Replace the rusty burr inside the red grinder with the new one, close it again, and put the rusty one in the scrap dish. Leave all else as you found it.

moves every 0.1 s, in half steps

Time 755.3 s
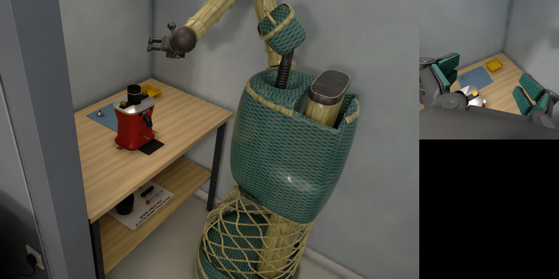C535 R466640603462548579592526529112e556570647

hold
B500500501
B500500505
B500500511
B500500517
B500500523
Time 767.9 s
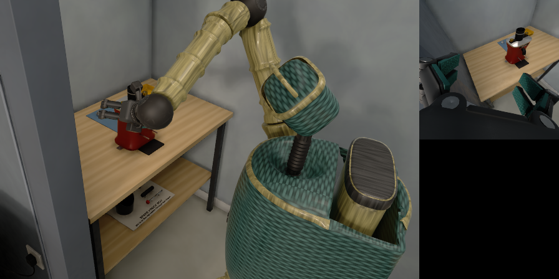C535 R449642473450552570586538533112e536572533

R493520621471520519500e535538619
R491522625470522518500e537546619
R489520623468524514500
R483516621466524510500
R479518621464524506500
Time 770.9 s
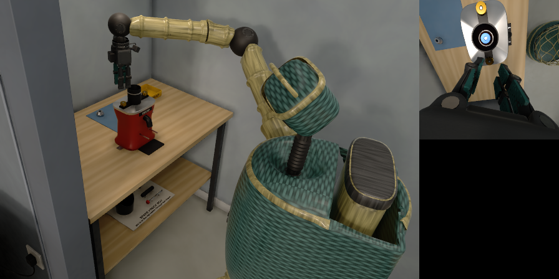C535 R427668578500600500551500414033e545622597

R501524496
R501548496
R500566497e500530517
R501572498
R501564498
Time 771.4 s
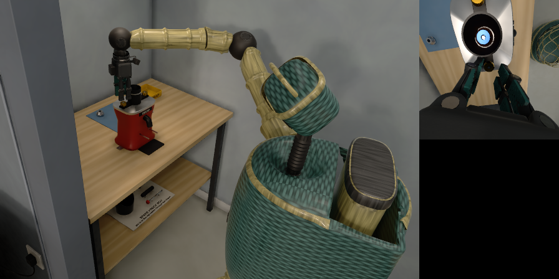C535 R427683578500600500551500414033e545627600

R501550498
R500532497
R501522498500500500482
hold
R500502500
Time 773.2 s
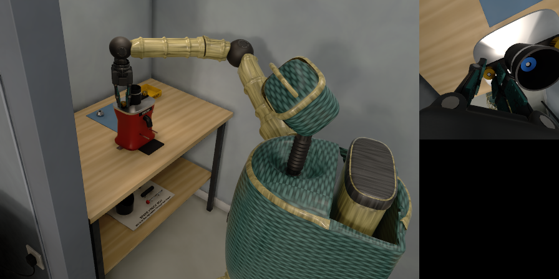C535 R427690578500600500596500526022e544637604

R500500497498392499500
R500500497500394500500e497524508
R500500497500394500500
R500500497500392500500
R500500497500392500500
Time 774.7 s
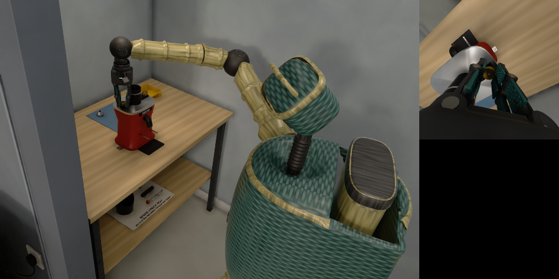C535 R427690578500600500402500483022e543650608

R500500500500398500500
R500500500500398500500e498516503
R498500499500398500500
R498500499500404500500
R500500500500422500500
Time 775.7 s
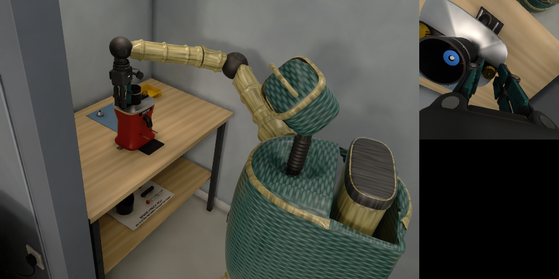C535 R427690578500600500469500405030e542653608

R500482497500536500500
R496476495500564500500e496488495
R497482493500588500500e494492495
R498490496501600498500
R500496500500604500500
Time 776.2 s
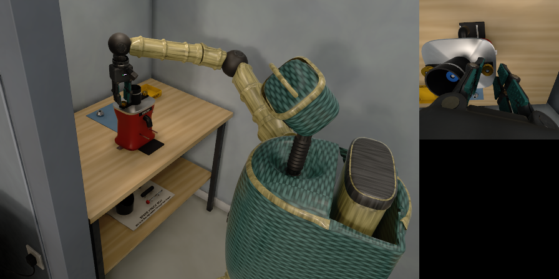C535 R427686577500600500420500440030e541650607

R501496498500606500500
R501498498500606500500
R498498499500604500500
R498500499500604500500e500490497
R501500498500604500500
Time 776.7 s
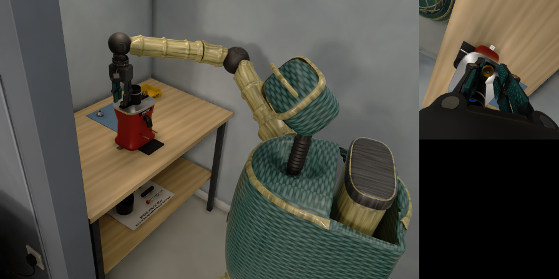C535 R427686577500600500409500541030e542646606

R501500498500604500500
R501498498500606500500
R500498497500606500500e501488496
R498498499500604500500
R500500500501604498500
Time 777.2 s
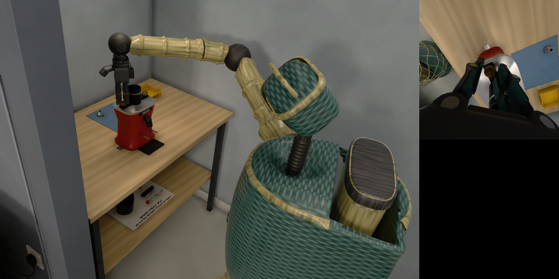C535 R427686577500600499483501599030e543643605

R501498498503604500500
R500498497502604501500e502486497
R498498499500604500500
R502502501500606500500
R502502501500606500500
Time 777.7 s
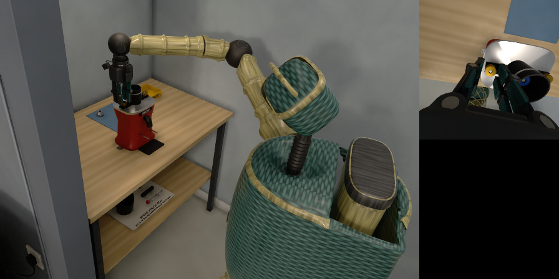C535 R427686577500600500572500569030e543638604

R503502500500604500500
R502508501500604500500e507490497
R502518501500604500500e504494498
R502520501500598500500e504492498
R500512500500580500500e502490497
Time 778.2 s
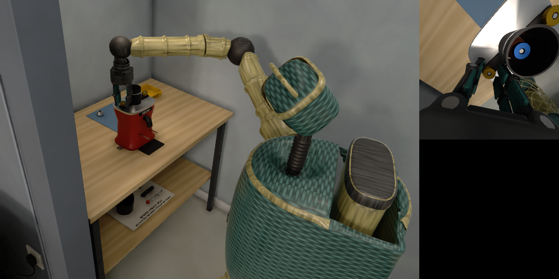C535 R427690578500600499599500484030e545635603

R501502498501556498484e501490496
R500498497501526498500
R500498497502508501500
hold
R500500500500498500500
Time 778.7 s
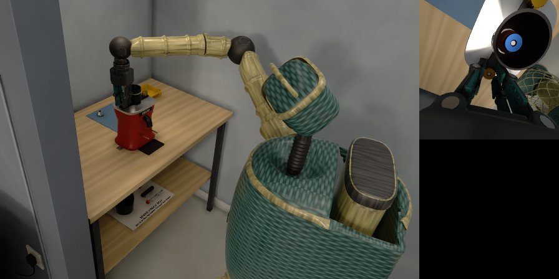C535 R427690578500600500594500465022e545633602

hold
hold
R498498499500456500500
R498498499500412500500
R498498499500396500500
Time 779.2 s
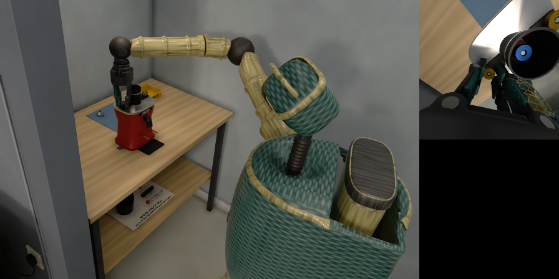C535 R427690578500600500600500506022e545635603

R498498499500394500500e497526510
R498498499500392500500
R498498499500392500500
R498498499500394500500
R498498499500392500500
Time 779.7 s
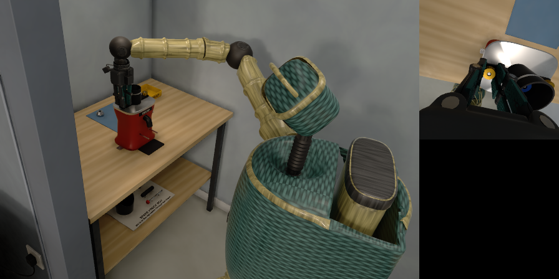C535 R427690578500600500559500581022e544640605

R498498499500392500500
R498498499500392500500e495522506
R498498499500392500500
R500498497498392499500
R500498497498394499500
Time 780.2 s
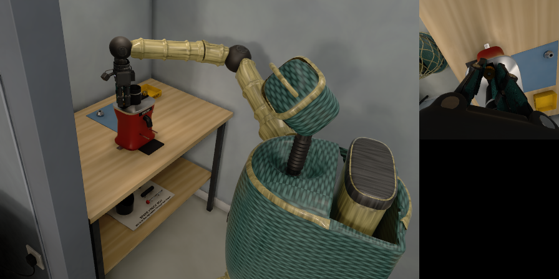C535 R427690578500600501455500590022e543644606

R500498497498394499500
R500498497498392499500
R500498497498392499500e496520505
R500498497498394499500
R500498497498394499500
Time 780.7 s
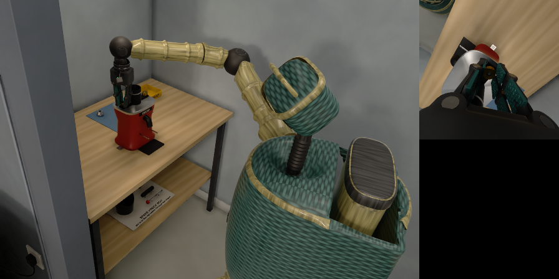C535 R427690578500600500401500513022e543648607

R500498497500392500500
R500498497500394500500
R500498497500394500500e495518504
R500498497500394500500
R500498497500396500500
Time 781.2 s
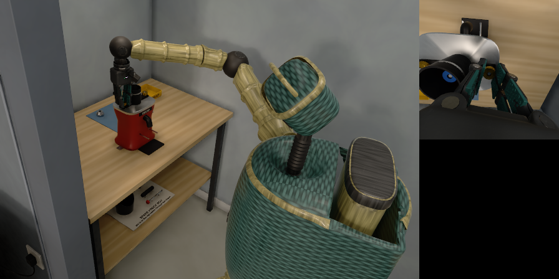C535 R427690578500600500435500424022e542652608

R500498497500412500500
R501498498500434500510
R500498497500464500508
R500498497500486500500
R500500500
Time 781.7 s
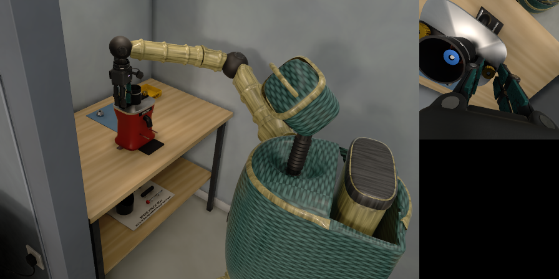C535 R427690578500600500471500404030e542653608

R502500501500504500500
R501488498500528500500
R498476496500554500500e496488495
R499478494500580500500e496488495
R497488493500596500500e496488495
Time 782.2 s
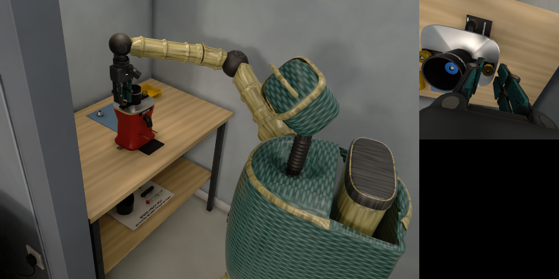C535 R427686577500600500431500427030e541651608

R497494498500602500500e496486495
R498496499500604500500
R501498498500606500500
R501498498500606500500
R500498500500604500500
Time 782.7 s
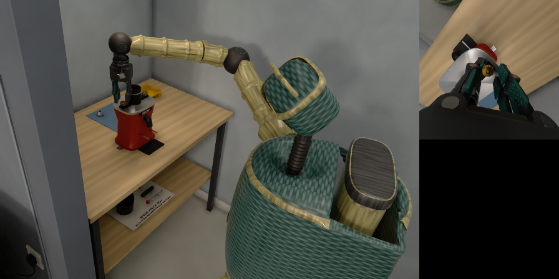C535 R427686577500600500401500516030e542647607

R498500499500604500500e504490498
R500498500500604500500
R501500498500604500500
R500498497500606500500
R500498497500606500500e501488496
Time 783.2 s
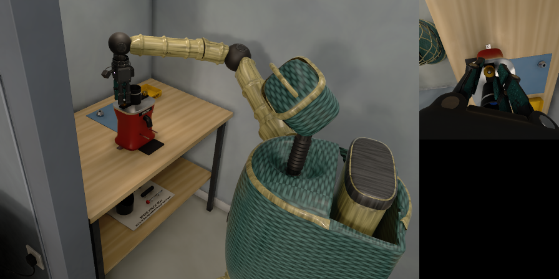C535 R427686577500600500449500586030e543642605

R500498500501604498500
R500500500500604500500
R501498498500604500500
R501498498500604500500e502488497
R500500500500606500500
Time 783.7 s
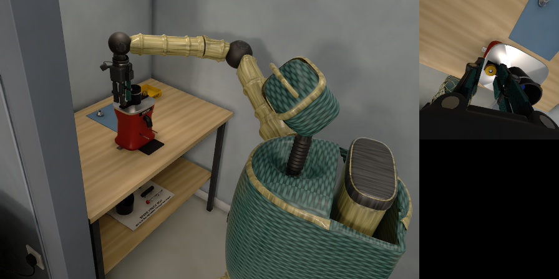C535 R427686577500600500550500586030e543639604

R500502500500606500500
R501502498501604498500
R501506498501604498500
R502514501502604501500e507488497
R503522502502602501500e506494499
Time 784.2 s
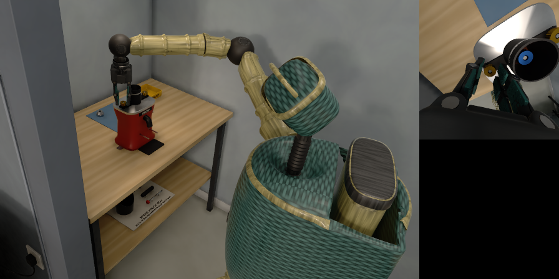C535 R427688577500600500600500507030e544634603

R502516501500588500500e502492497
R498504499500566500484e501490496
R500498497500538500500
hold
hold
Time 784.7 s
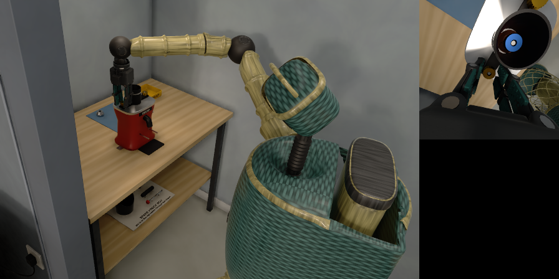C535 R427690578500600500594500466030e545632602

hold
hold
hold
hold
hold
hold
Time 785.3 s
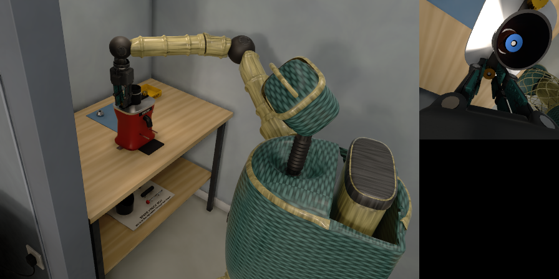C535 R427690578500600500594500466022e545632602

R500498500500456500500
R500498500500412500500
R498498499500396500500
R498498499500394500500
R498498499500394500500e499522509
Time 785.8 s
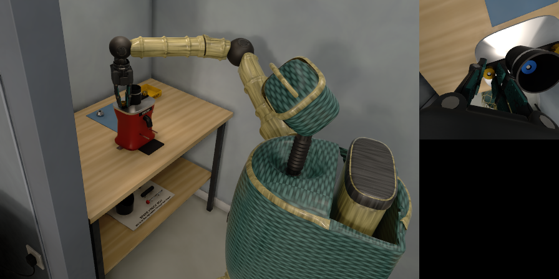C535 R427690578500600500590500545022e544636603

R498498499500394500500
R498498499500394500500
R498498499500394500500
R498498499500394500500e497522508
R498498499500394500500
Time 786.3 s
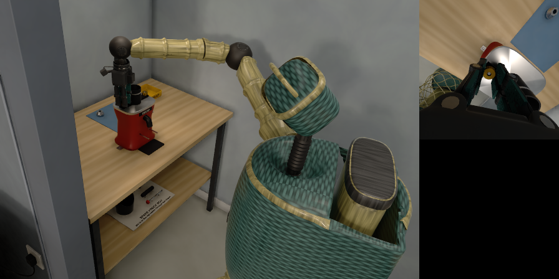C535 R427690578500600500513500599022e544641605

R498498499500394500500
R500498497500394500500
R500498497498394499500
R500498497498394499500e496520505
R500498497498392499500
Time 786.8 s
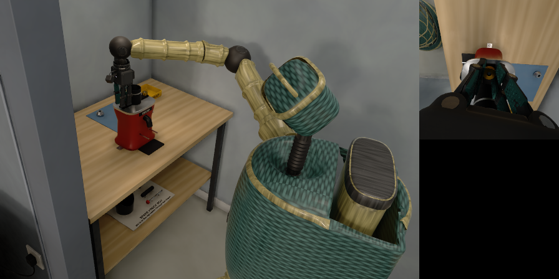C535 R427690578500600501425500566022e543645606

R500498497498394499500
R500498497498394499500
R500498497498394499500
R500498497498394499500e495518504
R500498497498394499500
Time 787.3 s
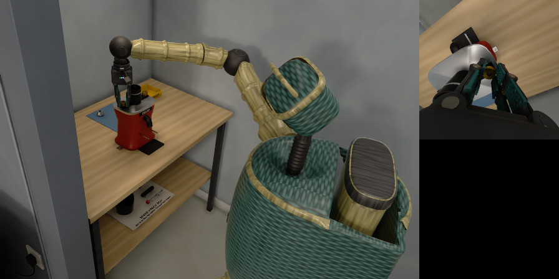C535 R427690578500600500404500473022e543649607

R500498497500394500500
R500498497500394500500
R500498497500396500500
R500498497500412500500
R500498497500434500510e496512502
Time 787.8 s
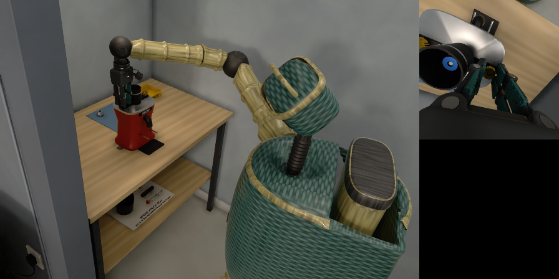C535 R427690578500600500460500408022e542652608

R500498497500462500508
hold
hold
R501498498500504500500
R501488498500526500500
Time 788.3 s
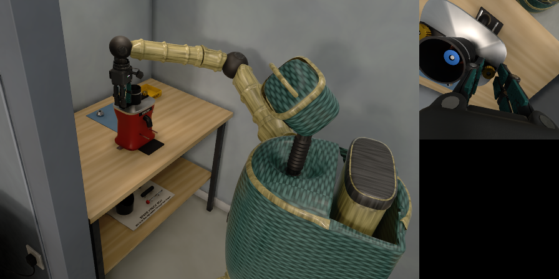C535 R427689578500600500468500405030e542653608

R500478497500554500500
R498478496500580500500
R498486496500596500500
R498494496500602500500e498488496
R498498499500604500500
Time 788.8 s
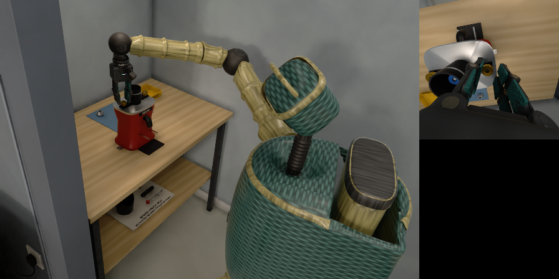C535 R427686577500600500409500458030e542648607

R500498500500606500500
R501498498500606500500
R500498497500604500500
R498500499500604500500e502490497
R500498500500604500500
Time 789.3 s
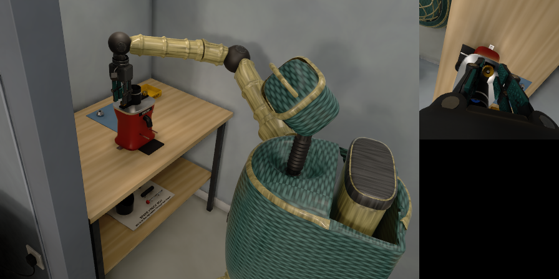C535 R427686577500600500414500552030e542644606

R501500498500604500500
R500498497500606500500
R500498497500606500500e501488496
R500498500500604500500
R502500501500604500500
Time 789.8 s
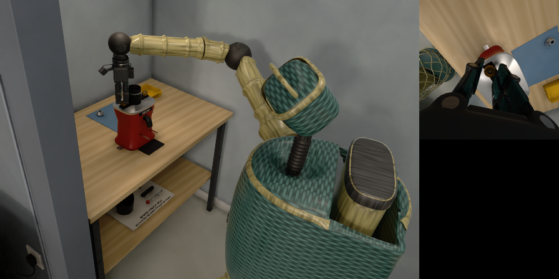C535 R427686577500600500495500600030e543641605

R501498498500604500500
R500498497501604498500e504484495
R498498499501606498500
R500502500500606500500
R503502500502604501500
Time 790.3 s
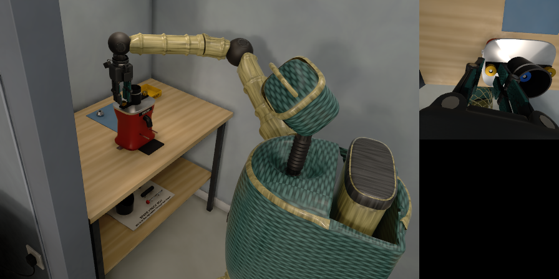C535 R427686577500600500580500560030e544636603

R502506501502604501500e505488496
R502514501500604500500
R502522501500602500500
R502516501500588500500
R501504498500566500484
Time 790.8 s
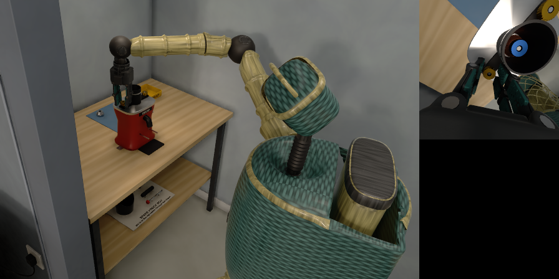C535 R427690578500600500597500477030e545632602

R500498497500538500500
hold
hold
hold
hold
R500498500500456500500
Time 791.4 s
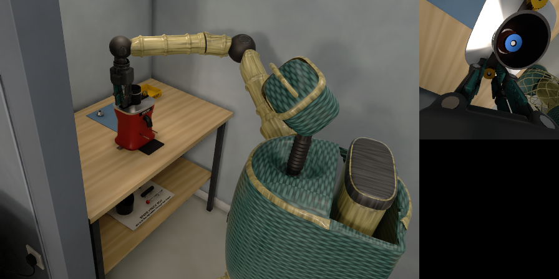C535 R427689578500600500594500466022e545631601

R500498500500412500500e497524510
R498498499500394500500
R498498499500394500500
R498498499500394500500
R498498499500392500500
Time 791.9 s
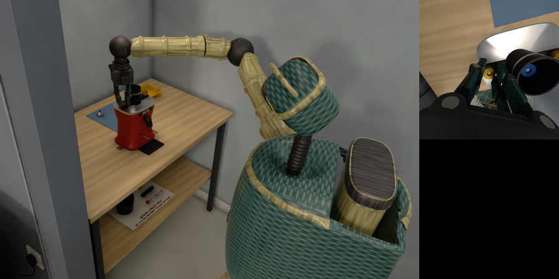C535 R427689578500600500585500553022e544636603

R498498499500392500500e494524508
R498498499500392500500
R498498499500392500500
R498498499500394500500
R500498497500394500500
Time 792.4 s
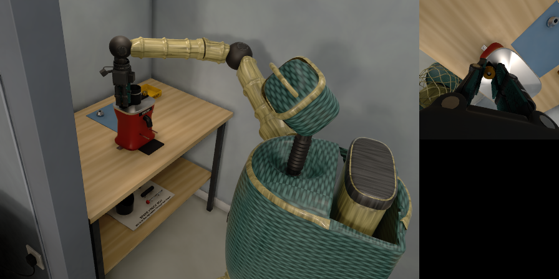C535 R427689578500600500502500600022e544641605

R500498497500392500500
R500498497500392500500e495522506
R500498497498394499500
R500498497498394499500
R500498497500392500500
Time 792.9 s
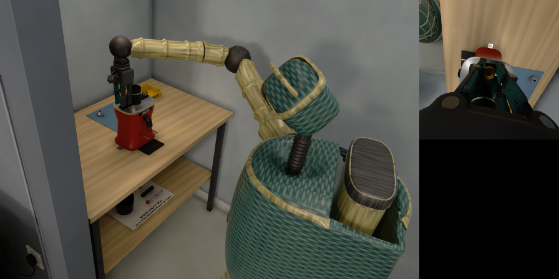C535 R427689578500600500417500556022e543645607

R500498497500392500500
R500498497498394499500
R500498497498394499500e495518504
R500498497500396500500
R500498497500396500500
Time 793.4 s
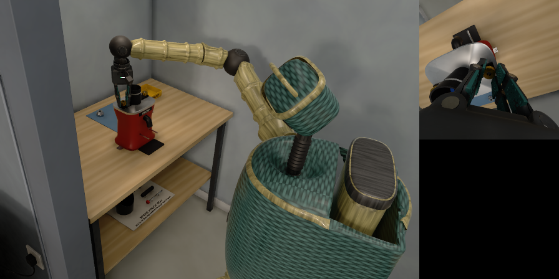C535 R427689578500600500407500462022e542649608

R500498497500398500500
R500498497500398500500
R500498497500398500500e498516503
R500496497500398500500
R501494498500410500500
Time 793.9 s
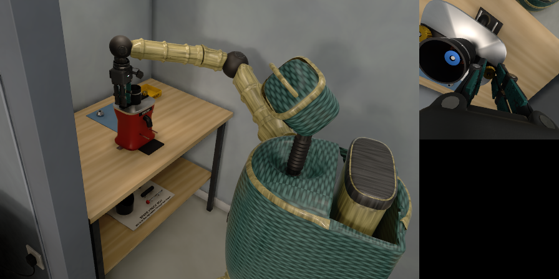C535 R427689578500600500468500405022e542652608

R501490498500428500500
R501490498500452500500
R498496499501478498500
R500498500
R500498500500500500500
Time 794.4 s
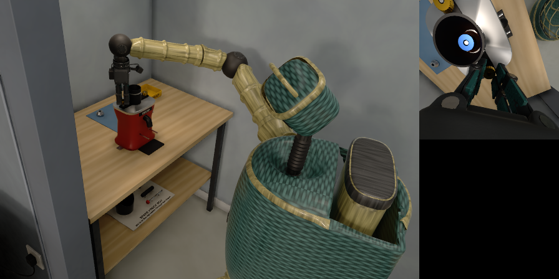C535 R427687578500600500515500401022e541652608

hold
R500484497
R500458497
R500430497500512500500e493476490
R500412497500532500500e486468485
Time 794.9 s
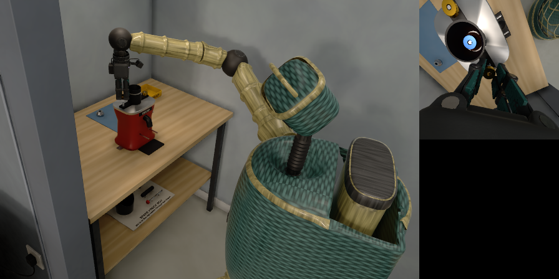C535 R427682578500600500513500401023e541649607

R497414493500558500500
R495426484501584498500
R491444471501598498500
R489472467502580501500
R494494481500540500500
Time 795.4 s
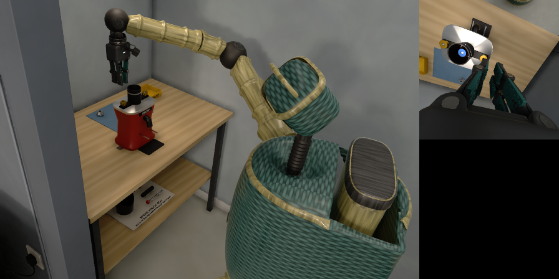C535 R426663573500600500450500414014e537639602

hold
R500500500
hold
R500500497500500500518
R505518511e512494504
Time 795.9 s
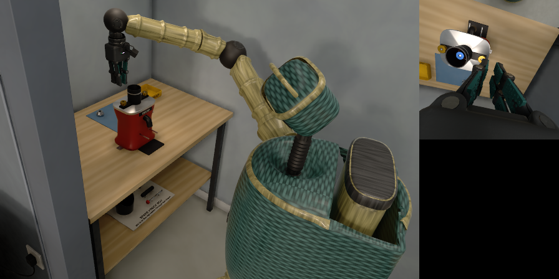C535 R425663572500600500441500419015e537639602

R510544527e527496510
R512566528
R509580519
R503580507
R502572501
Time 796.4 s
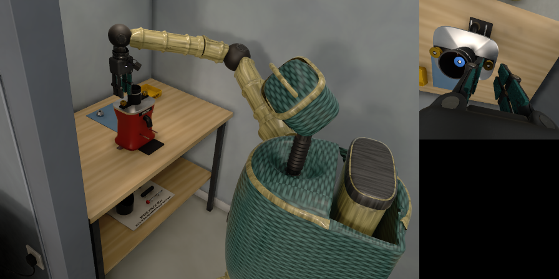C535 R427678577500600499441500419032e542643605

R501554498502500501500
R500538497502500501482
R500520500
hold
hold
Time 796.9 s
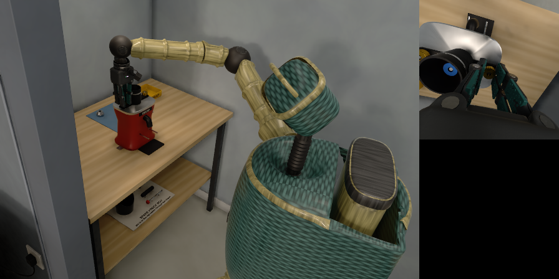C535 R427689578500600500441500419022e543646607

hold
hold
R500498497498460499500
R500494497498424499500
R500490497500424500500
R500486497502444501500
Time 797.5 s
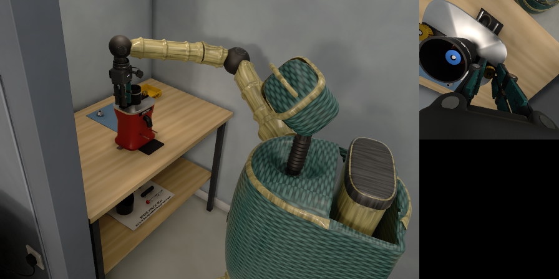C535 R427689578500600500474500403022e543647607

R500486497500466500500
R500486497
hold
hold
R500474497
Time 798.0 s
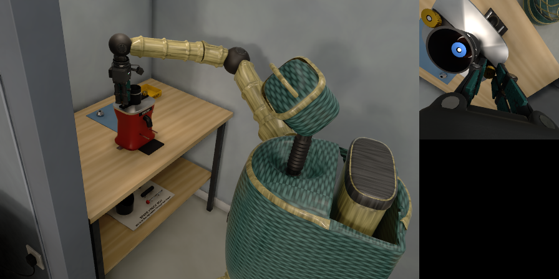C535 R427687578500600500489500401022e542647607

R500446497500502500500
R500418497502516501500
R499408494500536500500e492464484
R494418478500564500500e486458478
R488438462500586500500e480456473
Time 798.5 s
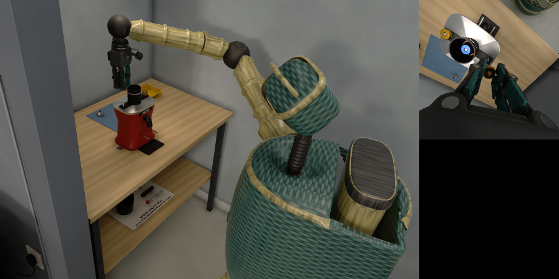C535 R427669577500600500471500404022e540638603

R484476444501594498500e486438465
R480516436500594500500e496414455
R481544437502594501500e495428459
R483554441502594501500
R484564447499594502500
